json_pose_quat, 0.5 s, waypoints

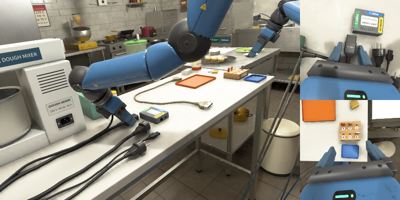R 408 -325 134, 50 13 -86, 27 -96 1, 94. L 459 382 20, 7 -56 -82, -99 -12 0, 48. Base. Camera -146 656 343, 79 -49 -37, -56 -82 -11
{"right": {"position": [0.408, -0.325, 0.134], "rotation": [0.030, -0.955, -0.134, -0.264], "gripper": 0.094}, "left": {"position": [0.459, 0.382, 0.020], "rotation": [0.195, 0.714, -0.634, 0.223], "gripper": 0.048}, "base": [0.000, 0.000, 0.000]}

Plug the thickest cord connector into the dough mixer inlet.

{"left": {"position": [0.458, 0.382, 0.019], "rotation": [0.197, 0.715, -0.634, 0.220], "gripper": 0.008}}
